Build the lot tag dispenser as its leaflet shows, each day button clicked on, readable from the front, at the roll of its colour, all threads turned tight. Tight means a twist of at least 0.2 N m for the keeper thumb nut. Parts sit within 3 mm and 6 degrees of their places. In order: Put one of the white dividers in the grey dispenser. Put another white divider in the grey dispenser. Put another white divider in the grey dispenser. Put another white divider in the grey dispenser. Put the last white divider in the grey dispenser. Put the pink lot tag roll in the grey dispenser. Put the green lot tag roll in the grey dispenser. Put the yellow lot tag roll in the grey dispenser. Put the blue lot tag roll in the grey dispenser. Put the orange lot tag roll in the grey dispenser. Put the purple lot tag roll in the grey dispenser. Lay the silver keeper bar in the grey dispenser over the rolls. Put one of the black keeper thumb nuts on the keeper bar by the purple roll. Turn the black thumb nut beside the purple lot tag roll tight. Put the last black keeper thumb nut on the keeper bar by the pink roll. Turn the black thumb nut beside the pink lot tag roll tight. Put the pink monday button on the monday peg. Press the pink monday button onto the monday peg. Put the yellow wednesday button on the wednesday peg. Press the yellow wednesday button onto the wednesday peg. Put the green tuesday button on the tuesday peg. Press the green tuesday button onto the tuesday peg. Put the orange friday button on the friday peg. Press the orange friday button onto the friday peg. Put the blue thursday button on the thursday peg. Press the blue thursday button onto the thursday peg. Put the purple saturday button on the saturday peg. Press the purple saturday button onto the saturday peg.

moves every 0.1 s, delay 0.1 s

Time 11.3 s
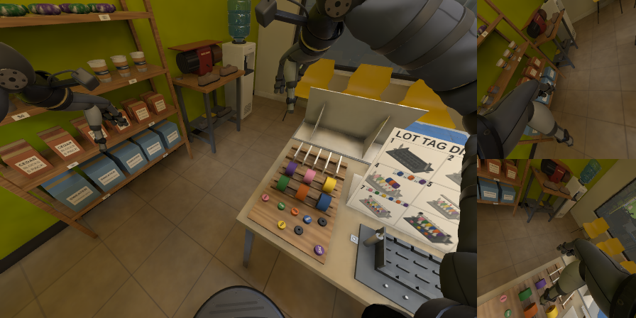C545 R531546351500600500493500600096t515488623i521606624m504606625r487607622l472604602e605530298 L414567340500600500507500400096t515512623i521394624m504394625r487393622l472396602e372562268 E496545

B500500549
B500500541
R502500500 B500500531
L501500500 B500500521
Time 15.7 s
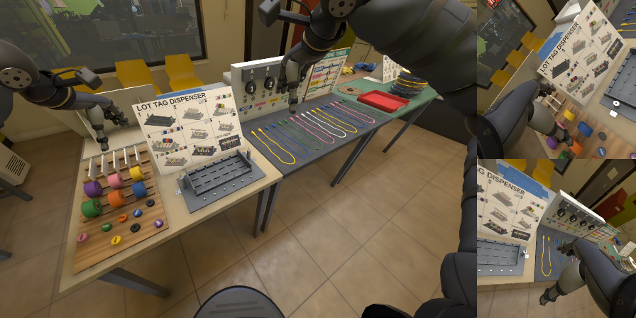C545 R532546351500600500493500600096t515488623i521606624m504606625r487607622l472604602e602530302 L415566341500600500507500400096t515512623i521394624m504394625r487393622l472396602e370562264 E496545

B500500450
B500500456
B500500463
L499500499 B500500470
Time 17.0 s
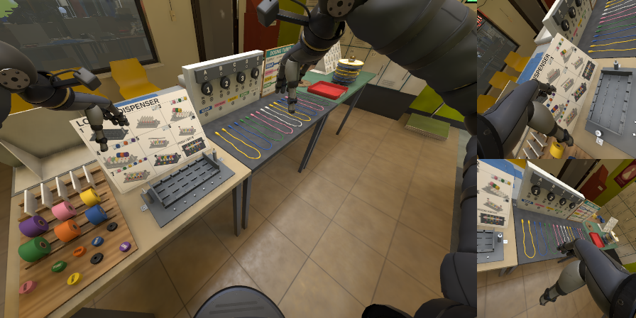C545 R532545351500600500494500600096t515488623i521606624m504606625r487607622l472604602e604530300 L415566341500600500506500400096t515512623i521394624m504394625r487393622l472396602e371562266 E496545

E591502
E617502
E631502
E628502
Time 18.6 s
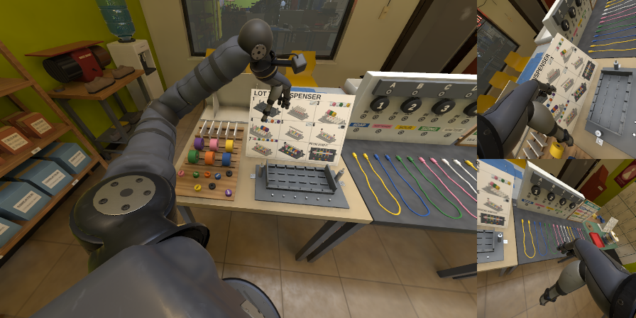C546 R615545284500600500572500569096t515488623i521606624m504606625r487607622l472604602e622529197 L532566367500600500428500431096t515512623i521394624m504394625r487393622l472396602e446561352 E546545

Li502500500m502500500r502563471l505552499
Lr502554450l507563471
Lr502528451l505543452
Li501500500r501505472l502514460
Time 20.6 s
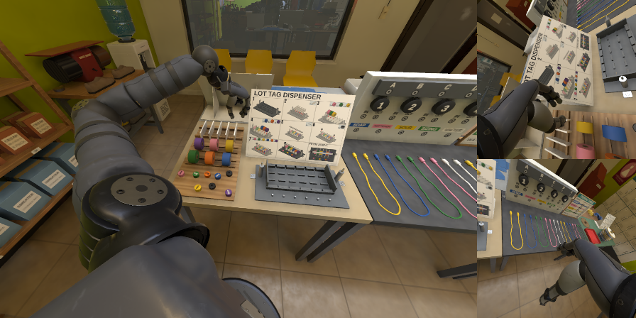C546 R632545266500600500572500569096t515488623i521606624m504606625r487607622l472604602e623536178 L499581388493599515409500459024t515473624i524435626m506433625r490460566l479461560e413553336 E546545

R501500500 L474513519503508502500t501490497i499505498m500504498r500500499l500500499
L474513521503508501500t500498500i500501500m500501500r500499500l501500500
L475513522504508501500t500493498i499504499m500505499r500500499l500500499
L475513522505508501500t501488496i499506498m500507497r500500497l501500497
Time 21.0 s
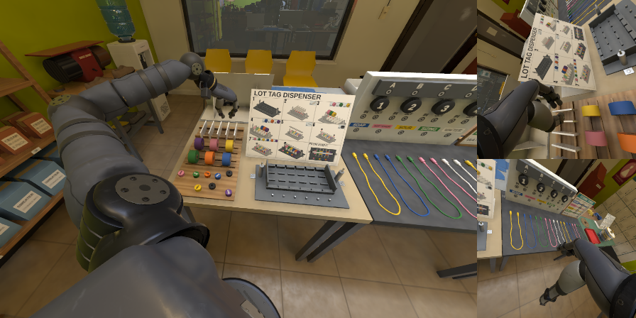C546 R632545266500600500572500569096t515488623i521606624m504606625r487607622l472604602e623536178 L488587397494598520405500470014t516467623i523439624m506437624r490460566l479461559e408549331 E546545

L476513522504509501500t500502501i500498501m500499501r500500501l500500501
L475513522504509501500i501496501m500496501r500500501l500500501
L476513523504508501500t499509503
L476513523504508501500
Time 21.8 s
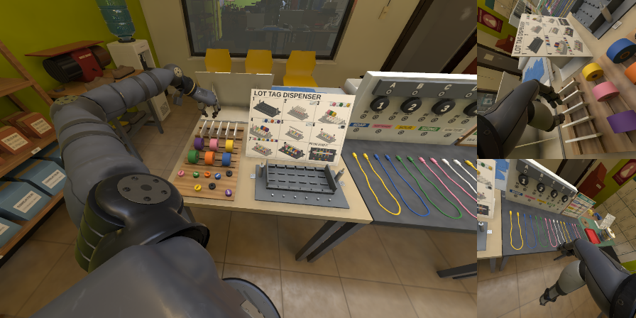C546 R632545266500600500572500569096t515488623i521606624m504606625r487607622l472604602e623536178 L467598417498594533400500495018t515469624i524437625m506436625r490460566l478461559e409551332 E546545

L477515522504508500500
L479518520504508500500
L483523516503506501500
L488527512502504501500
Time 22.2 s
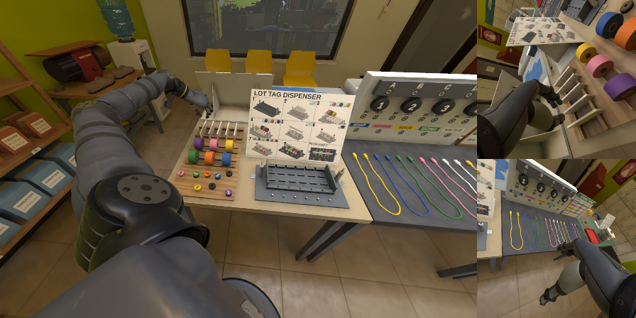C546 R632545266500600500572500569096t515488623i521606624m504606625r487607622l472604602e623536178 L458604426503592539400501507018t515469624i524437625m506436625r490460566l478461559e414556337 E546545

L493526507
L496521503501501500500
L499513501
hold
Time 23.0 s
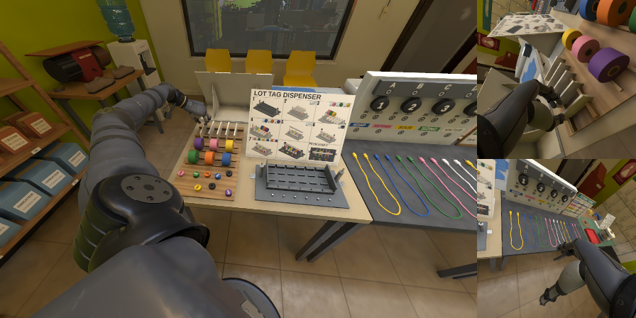C546 R632545266500600500572500569096t515488623i521606624m504606625r487607622l472604602e623536178 L454616430505591541401500511018t515469624i524437625m506436625r490460566l478461559e418562340 E546545

L500499500
hold
hold
L500506501
L501513501
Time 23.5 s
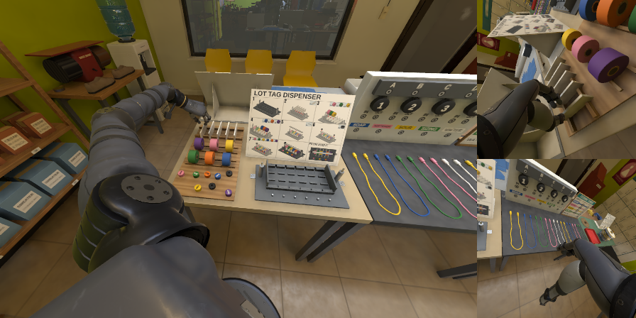C546 R632545266500600500572500569096t515488623i521606624m504606625r487607622l472604602e623536178 L454616430505591541401500511018t515469624i524437625m506436625r490460566l478461559e418561340 E546545

L501516501
L500516501
L499514500
L500511499
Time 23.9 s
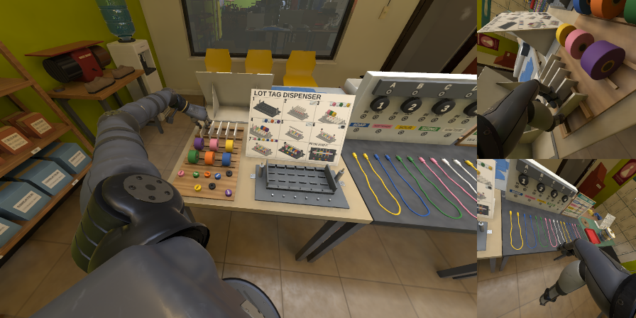C546 R632545266500600500572500569096t515488623i521606624m504606625r487607622l472604602e623536178 L454623430505591541401500511018t515469624i524437625m506436625r490460566l478461559e420564340 E546545

L500506500
hold
hold
hold
hold
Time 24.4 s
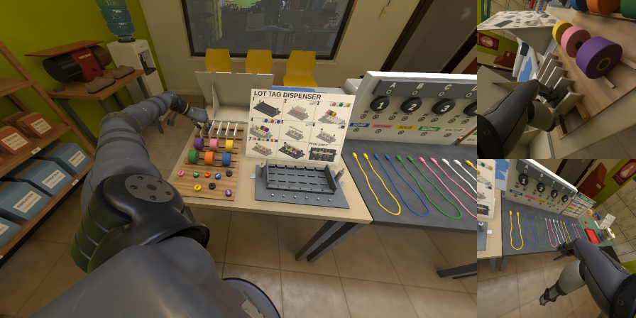C546 R632545266500600500572500569096t515488623i521606624m504606625r487607622l472604602e623536178 L454625430505591541401500511018t515469624i524437625m506436625r490460566l478461559e421565341 E546545

Lt500494500i500504500m500504500
hold
Li500504500m500504500
Lt500495500i500504500m500504500
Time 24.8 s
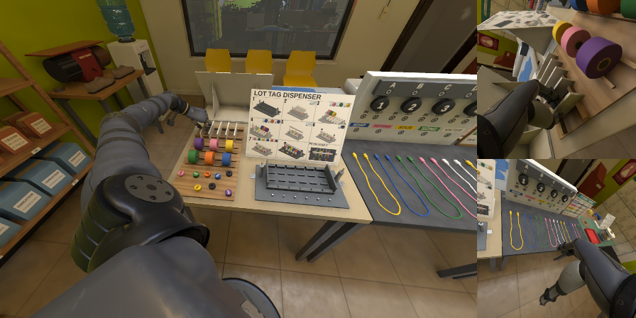C546 R632545266500600500572500569096t515488623i521606624m504606625r487607622l472604602e623536178 L454625430505591541401500511010t515465624i524440625m506440625r490460566l478461559e421565341 E546545

Lt500496500i500504500m500504500
Lt500496500i500505500m500504500
Lt500500499i500503500m500505500
Lt501491497i499503499m500503499
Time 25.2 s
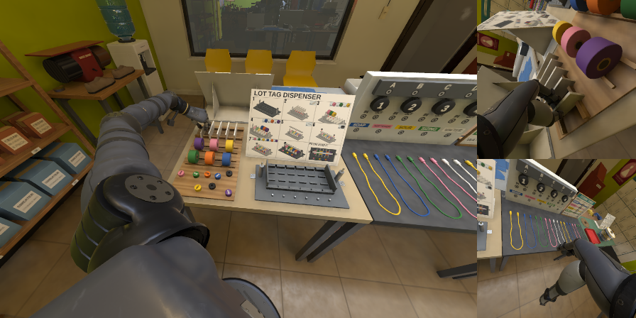C546 R632545266500600500572500569096t515488623i521606624m504606625r487607622l472604602e623536178 L454625430505591541401500511004t515462625i524444626m506443625r490460566l478461559e421565341 E546545

Lt502476490i497509496m500508495r500500498l501500498
Lt505464481i496515492m499513491r500500497
Lt505463479i496518491m499516490l501499497
Lt505465480m499517490r500500497
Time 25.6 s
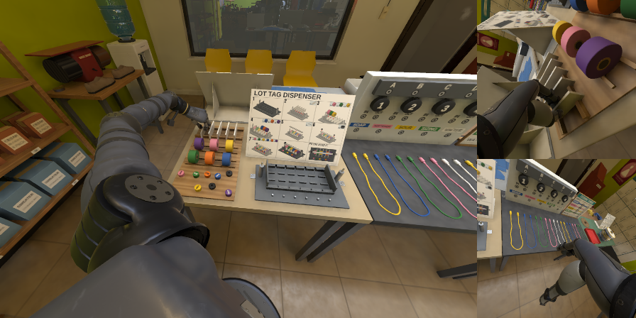C546 R632545266500600500572500569096t515488623i521606624m504606625r487607622l472604602e623536178 L454625430505591541401500511000t515459624i522444625m505444625r490460564l479461558e421565341 E546545

Lr500500497l501500498
Li501519491l500500498
Lr500500497l500500498
hold
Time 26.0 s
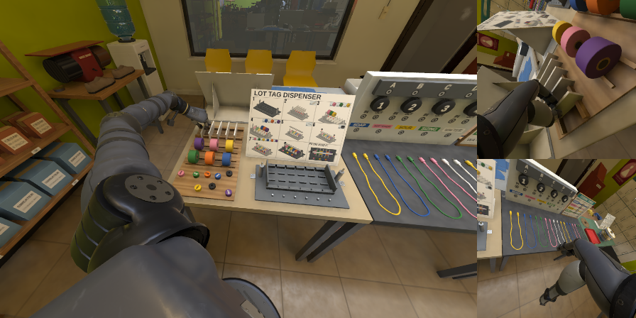C546 R632545266500600500572500569096t515488623i521606624m504606625r487607622l472604602e623536178 L454625430505591541401500511000t513459623i516444624m504444624r490460561l479460555e421565341 E546545

Li503520491r500499498l501502500
hold
hold
Lr500500499l501500500
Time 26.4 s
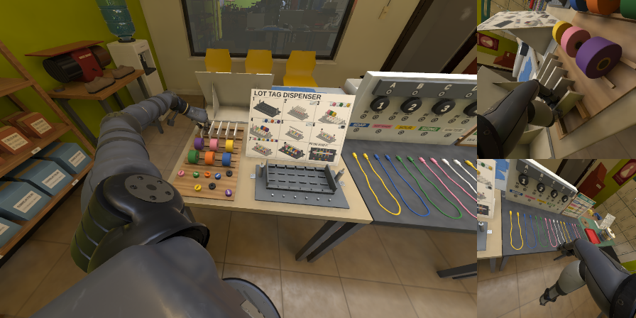C546 R632545266500600500572500569096t515488623i521606624m504606625r487607622l472604602e623536178 L454625430505591541401500511000t515459624i524445625m505444624r490459559l479462554e421565341 E546545

Li495520490
Li495521490
hold
hold
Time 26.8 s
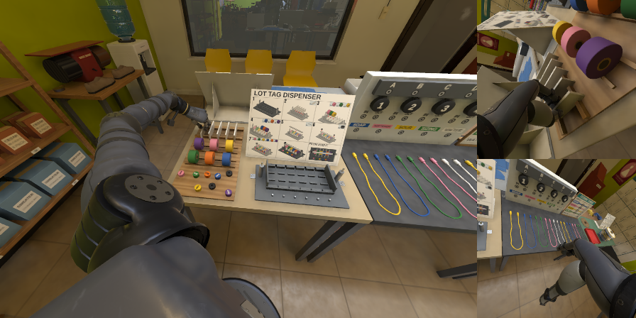C546 R632545266500600500572500569096t515488623i521606624m504606625r487607622l472604602e623536178 L454625430505591541401500511000t515459624i523445625m505444624r490459558l480462554e421565341 E546545

hold
hold
L500485500
L500470499
L501456498
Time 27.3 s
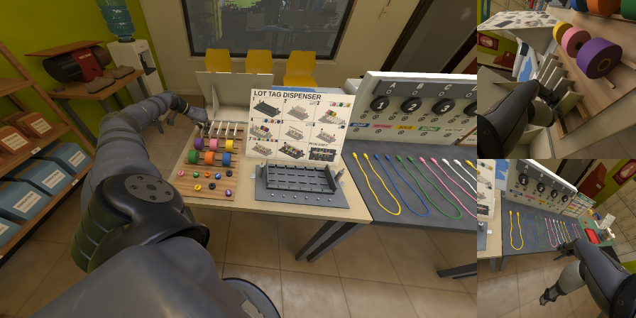C546 R632545266500600500572500569096t515488623i521606624m504606625r487607622l472604602e623536178 L454623430505591540401500511000t515459624i522445625m505444624r490459558l480462554e420564340 E546545

L505450494
L513453484
L522464473
L529479464
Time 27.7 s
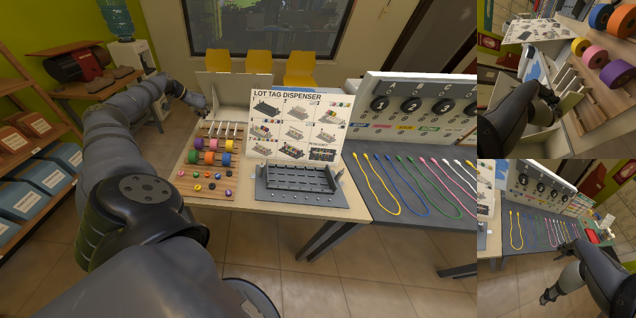C546 R632545266500600500572500569096t515488623i521606624m504606625r487607622l472604602e623536178 L457604427505591541401500511000t515459624i522445625m505444624r490459558l480462554e415557337 E546545

L533492458e478478479
L535499456e483484482
L535500457499501498500
L535500457
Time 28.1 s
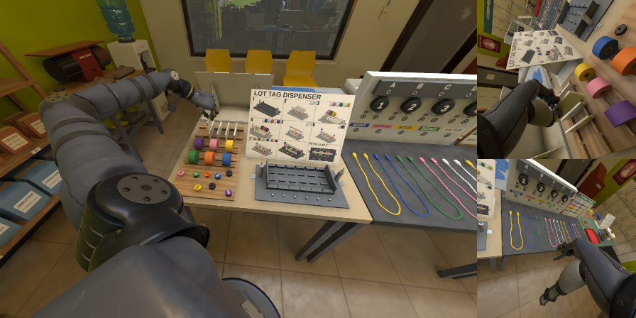C546 R632545266500600500572500569096t515488623i521606624m504606625r487607622l472604602e623536178 L470598411504591541401500511000t515459624i522445625m505444624r490459558l480462554e406548329 E546545

L535500456
L536499457
L537500459
L539500461
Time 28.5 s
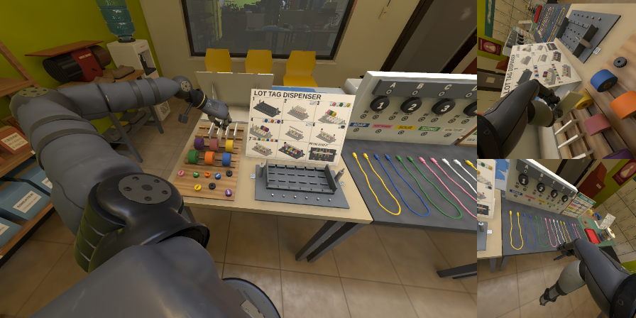C546 R632545266500600500572500569096t515488623i521606624m504606625r487607622l472604602e623536178 L485598392505591540401501512000t515459624i522445625m505444624r490459558l480462554e403543324 E546545

L540500462500500499500
L543500465
L545500467499501499500
L547500470
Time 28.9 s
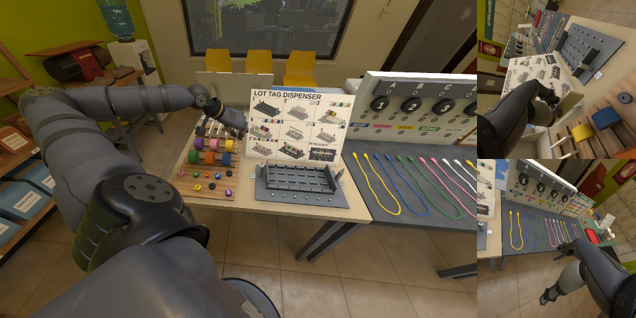C546 R632545266500600500572500569096t515488623i521606624m504606625r487607622l472604602e623536178 L502598376506591541401501512000t515459624i522445625m505444624r490459558l480462554e405544328 E546545

L548500473499500499500
L549499475500500498500
L550499477
L552500481e553539526
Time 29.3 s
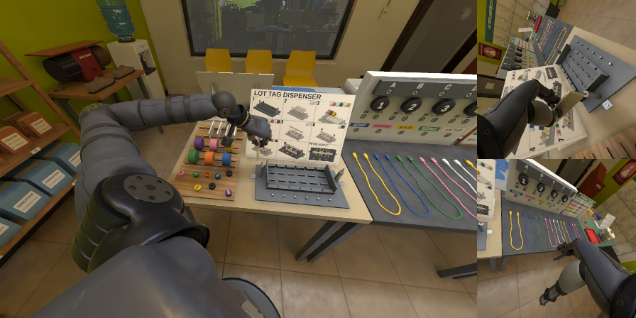C546 R632545266500600500572500569096t515488623i521606624m504606625r487607622l472604602e623535178 L523598364508591540401503512000t515459624i522445625m505444624r490459558l480462554e417560339 E546545

L553500484
L554499485
L554500486500500499500
L553500487
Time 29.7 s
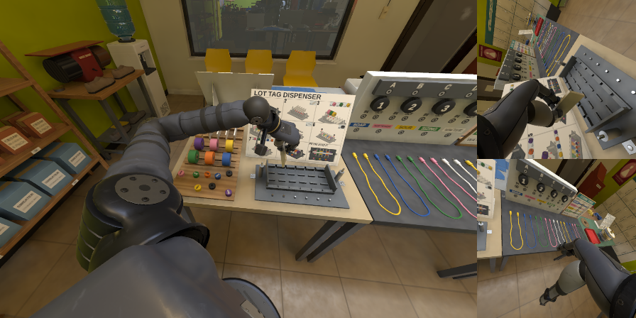C546 R632545266500600500572500569096t515488623i521606624m504606625r487607622l472604602e623535178 L545598356508591540401503512000t515459624i522445625m505444624r490459558l480462554e442575348 E546545

L553500487
L553502487
L551508488500501499500
L543521490
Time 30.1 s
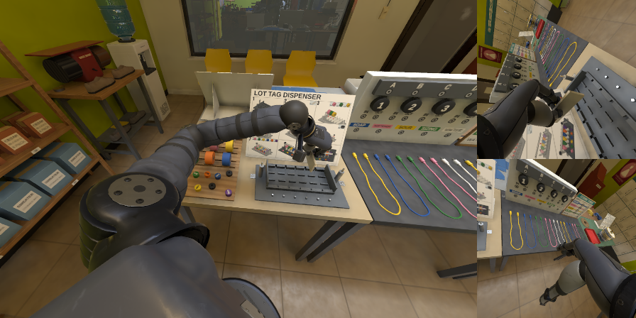C546 R632545266500600500572500569096t515488623i521606624m504606625r487607622l472604602e623536178 L569599351508592539401504512000t515459624i522445625m505444624r490459558l480462554e467582350 E546545

L532533493
L517538496
L506536499
L500529500
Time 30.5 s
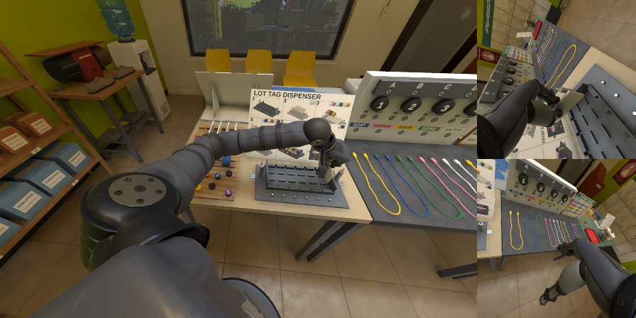C546 R632545266500600500572500569096t515488623i521606624m504606625r487607622l472604602e623535178 L583610347509592539401504513000t515459624i522445625m505444624r490459558l480462554e479588347 E546545

L499520500
L499510500
hold
hold
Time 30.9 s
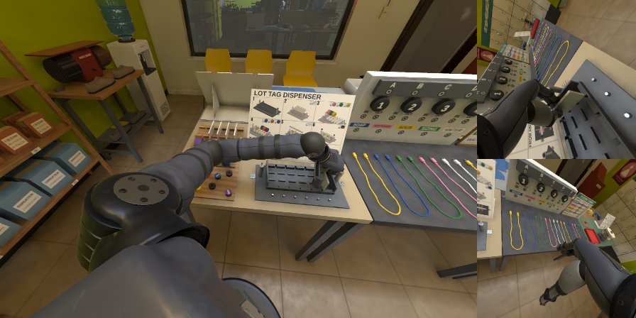C546 R632545266500600500572500569096t515488623i521606624m504606625r487607622l472604602e623536178 L583620347509592539401504513000t515459624i522445625m505444624r490459558l480462554e478592345 E546545

hold
L500500500
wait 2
L499501500499500499500
L498502501498500498500e494498502
L498504502498501498500
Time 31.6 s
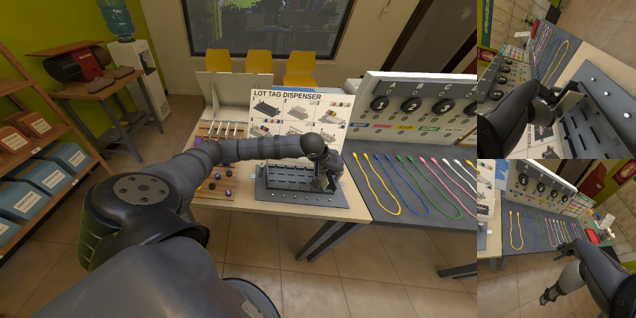C546 R632545266500600500572500569096t515488623i521606624m504606625r487607622l472604602e623536178 L583620347510592539401505513000t515459624i522445625m505444624r490459558l480462554e477592345 E546545

L499505501498501499500
L500505500
L500505500
L500505500
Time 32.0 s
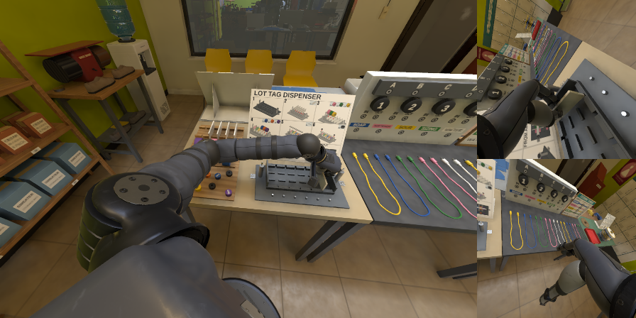C546 R632545266500600500572500569096t515488623i521606624m504606625r487607622l472604602e623536178 L583622348512592536401507514000t515459624i522445625m505444624r490459558l480462554e476592345 E546545

L500506500
L500505500
L500505499
L500504499
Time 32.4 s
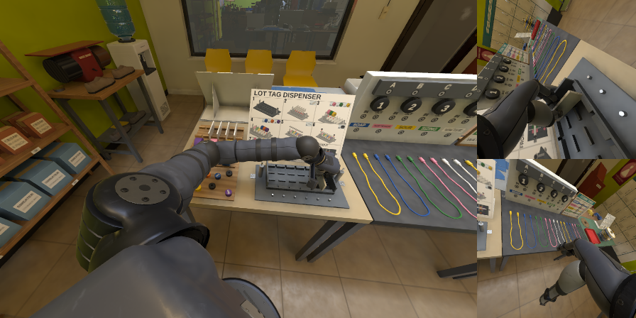C546 R632545266500600500572500569096t515488623i521606624m504606625r487607622l472604602e623536178 L583624348512592536401507514000t515459624i522445625m505444624r490459558l480462554e475593345 E546545

hold
hold
Lt504473487i498516493m500513493l500501500
Lt501490497i499506498m500505498l499500500
Lt500501500i500499500m500499500l500499500
